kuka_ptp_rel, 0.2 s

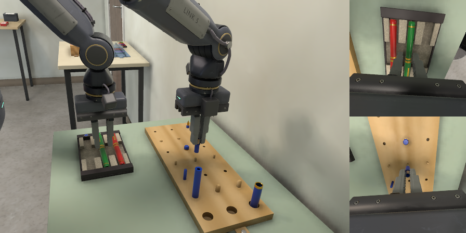R joints 8 62 19 65 -42 63 -66, 610 -180 66, 0 0 -100, 100 0 0, 9. L joints -66 75 -43 94 42 42 99, 404 -77 28, 0 1 -100, -100 -1 0, 19. Torso joints 543. Base. Camera 347 -657 374, 35 83 -43, 93 -36 6

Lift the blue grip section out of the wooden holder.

R: PTP_REL {A1 -0.05, A2 -0.19, A3 0.06, A4 -0.02, A5 0.08, A6 0.23, A7 -0.04}
R: GRIP(0.3)
L: PTP_REL {A1 -0.46, A2 -0.59, A3 -0.39, A4 0.04, A5 -0.39, A6 0.70, A7 0.39}
